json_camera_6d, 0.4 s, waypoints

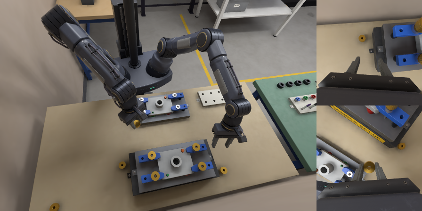R -102 84 731, 10 61 79, -65 64 -41, 33. L 293 185 729, -5 79 62, -100 -1 -6, 54. Base. Camera 833, 6 -50 -87
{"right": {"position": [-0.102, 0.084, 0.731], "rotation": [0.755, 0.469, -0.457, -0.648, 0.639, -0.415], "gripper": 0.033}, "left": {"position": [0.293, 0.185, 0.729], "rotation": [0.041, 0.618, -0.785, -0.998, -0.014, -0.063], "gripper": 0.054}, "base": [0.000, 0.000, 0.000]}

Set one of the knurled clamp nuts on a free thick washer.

{"right": {"position": [-0.082, 0.012, 0.778], "rotation": [0.667, 0.547, -0.505, -0.740, 0.560, -0.372], "gripper": 0.000}, "left": {"position": [0.327, 0.270, 0.710], "rotation": [0.072, 0.504, -0.861, -0.997, 0.017, -0.073], "gripper": 0.054}, "base": [0.000, 0.000, 0.001]}
